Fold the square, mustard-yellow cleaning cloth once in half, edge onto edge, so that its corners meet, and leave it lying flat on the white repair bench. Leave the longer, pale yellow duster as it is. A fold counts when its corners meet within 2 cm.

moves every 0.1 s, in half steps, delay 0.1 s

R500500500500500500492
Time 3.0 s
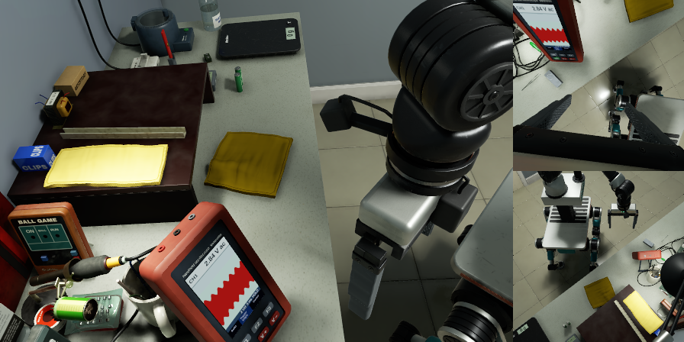C549 R529616309500600500568500573128e602500329

R491500511500498500500
R477500528501494502478
R456502553501490504500
R437502574504486505461
R422504591504482505500
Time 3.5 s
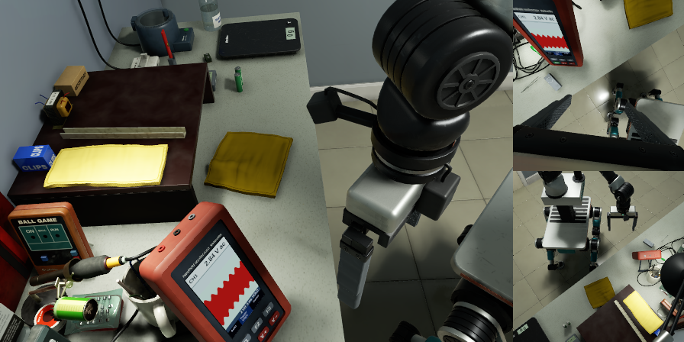C549 R525616314499600500566501575122e601501330

R411506605504480507461
R407510613504480507500
R404514616504478507484
R403520614504478507500
R403526614505478509483
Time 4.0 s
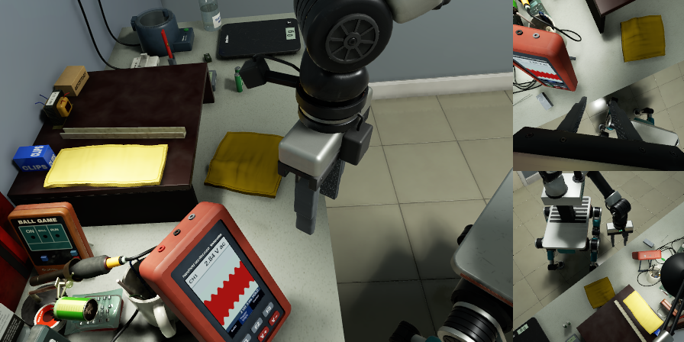C549 R505618337495600503553501585056e589511340

R403534614505478509500
R407542613505478509500
R408554608505478509500
R412564603505478509500
R420576594503480510500
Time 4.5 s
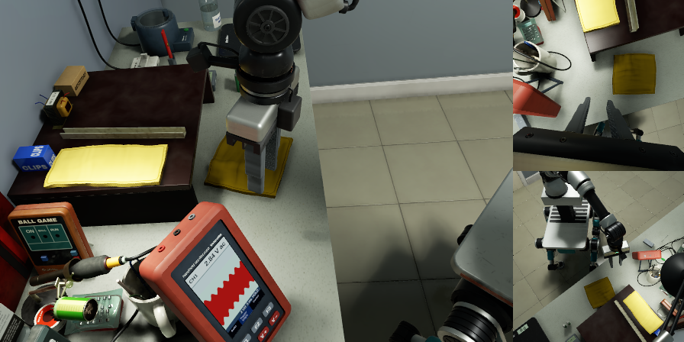C549 R488625357490599504541501591039e580523348

R429584583503480510500
R445584565502482508500
R458576547504486505500
R473558529504490505500
R483540518
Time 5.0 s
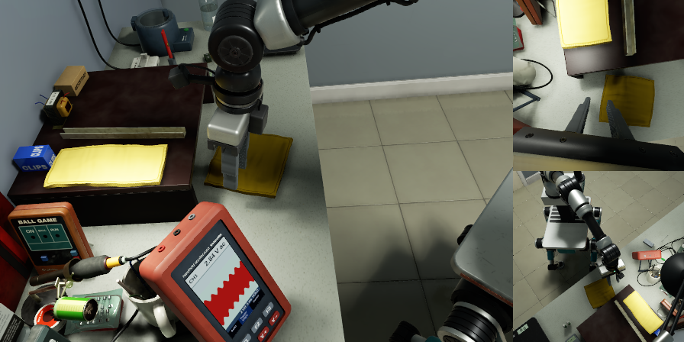C549 R476642371485599504529500596039e570547357

R490522509501496504500
hold
hold
hold
R501502502
R504512507
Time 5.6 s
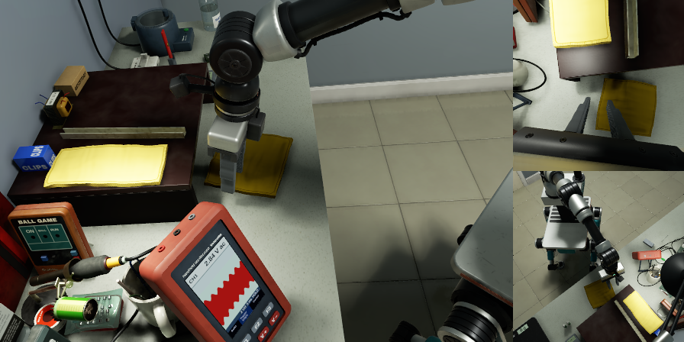C549 R474645373483598505527500596039e570549358

R509526514
R509542514
R505548511
R504544505
R501536504
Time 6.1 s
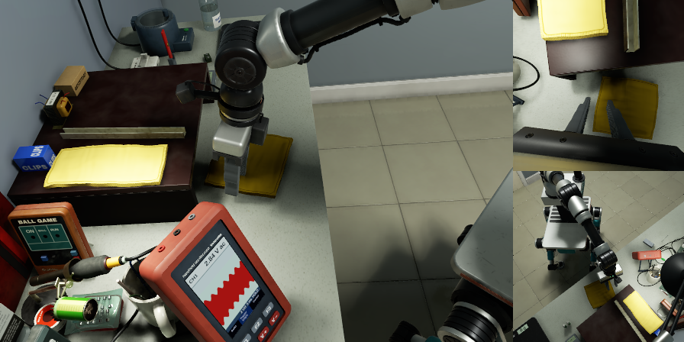C549 R476650375483598505527500596039e570551359

R501524502
R501514502500500500489
hold
R501508502500500500490
hold
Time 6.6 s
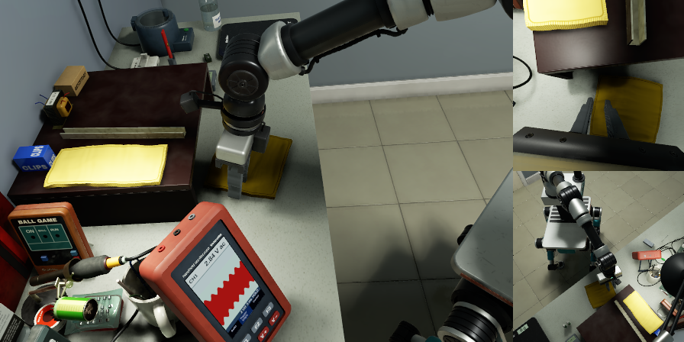C549 R476654375483598505527500596028e569553360

R503506501499500498490
hold
R503506501499500498495
R503508503500500500495
hold
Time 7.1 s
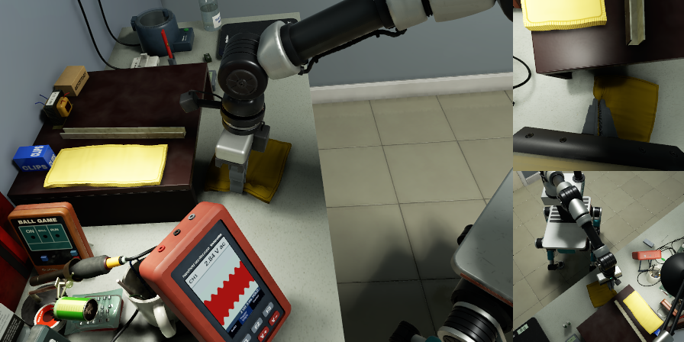C549 R476654376483598505527500596004e569553360

hold
hold
R503506503499500498490
hold
hold
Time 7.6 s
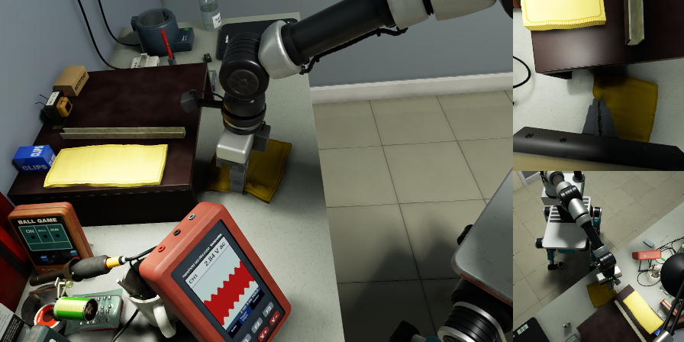C549 R476654376483598505527500596003e569553360

hold
R504488505500500500500
R505468511498500501500
R507448523490500503500
R509434535481500506500
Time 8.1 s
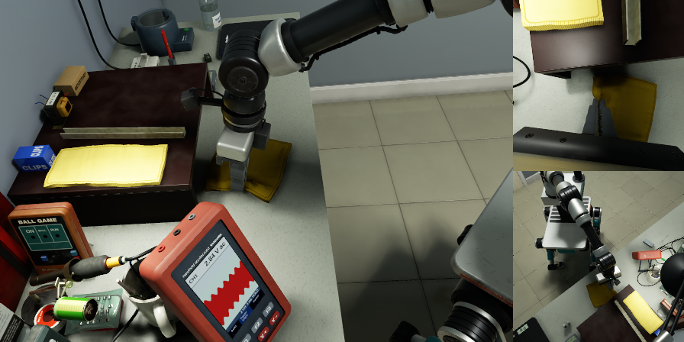C549 R476653377483598505527500596003e570552360

R517438553473500506500
R519446569467500508500
R524468583465500509500
R525490587466500511500
R523516581468500510500
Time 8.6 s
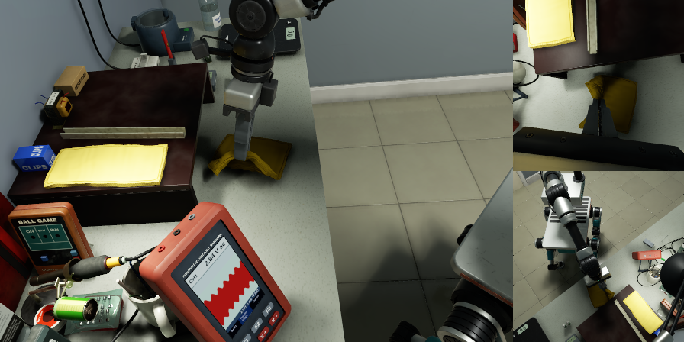C549 R480642389479597486526519595003e576547378

R519534569469500509500
R514544552477500507500
R511544534483500505500
R506534519
R502524508
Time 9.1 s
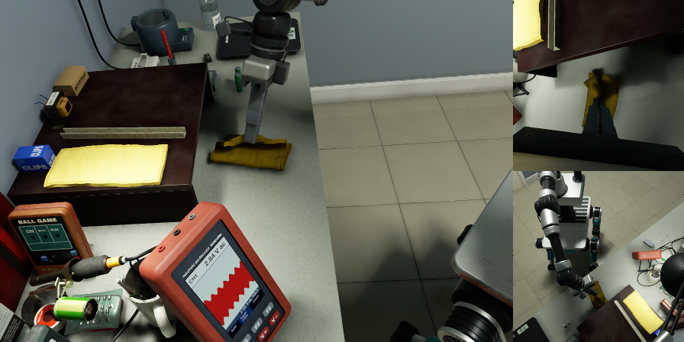C549 R483648401474592470525536590003e580559389

hold
hold
hold
R501500502500500500512
R501498504500500500525
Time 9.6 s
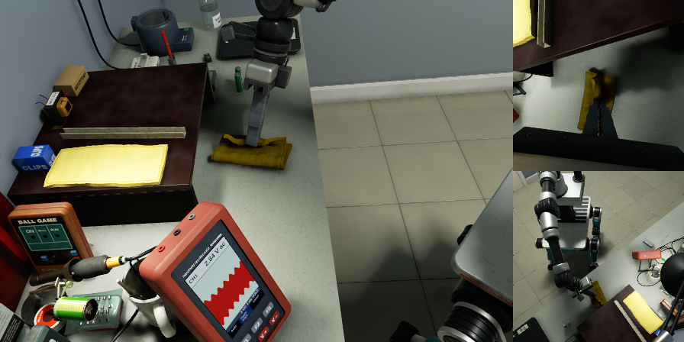C549 R483650401473591469525537589003e580560390

R502494508506500498500
R505492515511500496500
R506492527521500493500
R510498539529500491500
R511508541532500490500
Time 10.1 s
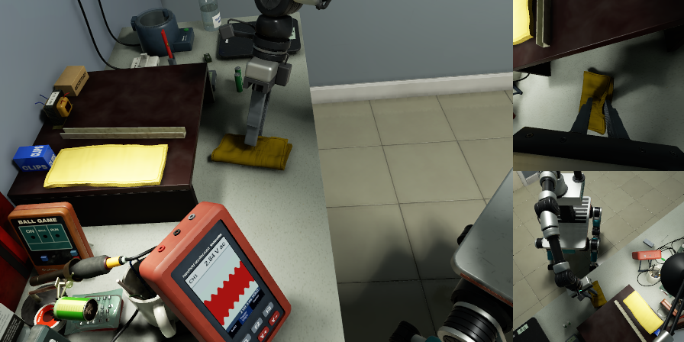C549 R484649403475593474525533591028e579558389

R510516532531500492497
R507524523524500495500
R504522513513500496506
R502502508
R501476504502500499531
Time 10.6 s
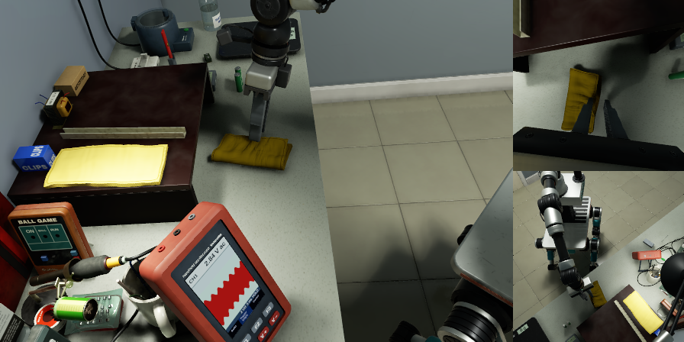C549 R486652409479597491526514595025e577555384

R501442502
R501416504500500500515
R501408502
R501416502
R500444500
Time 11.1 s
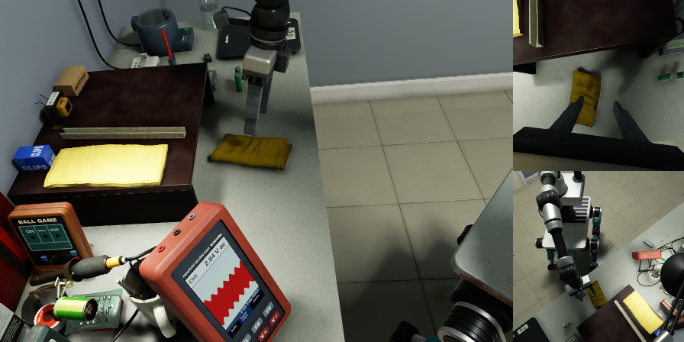C549 R486640410480598492526514595070e579548383

R500470500
hold
hold
hold
hold
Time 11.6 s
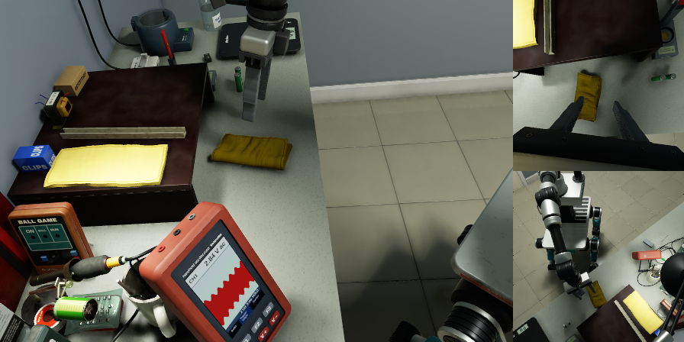C549 R486635410480598492526514595070e579546383

hold
hold
hold
hold
hold
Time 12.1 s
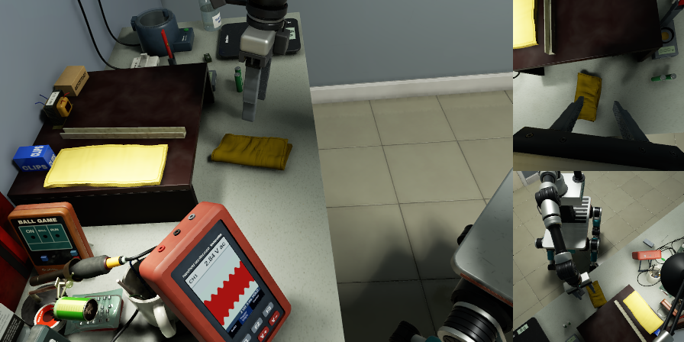C549 R486635410480598492526514595070e579546383

hold
hold
hold
hold
hold
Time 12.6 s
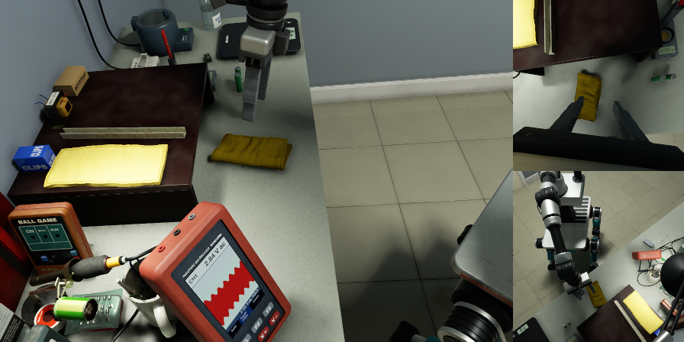C549 R486635410480598492526514595070e579546383

done
